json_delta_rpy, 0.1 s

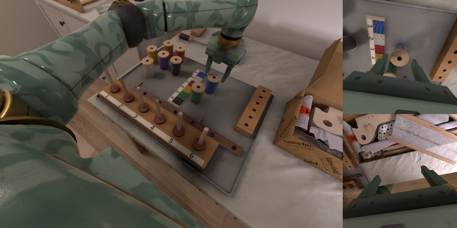R 537 -430 323, 0 0 -100, 0 -100 0, 110. L 632 150 103, -1 2 -100, -11 -99 -2, 64. Base. Head 36 57. Camera 194 41 463, 44 32 -84, 59 -80 0

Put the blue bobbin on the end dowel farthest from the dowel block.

{"left": {"position": {"x": 0.4, "y": 0.2, "z": -9.4}}}
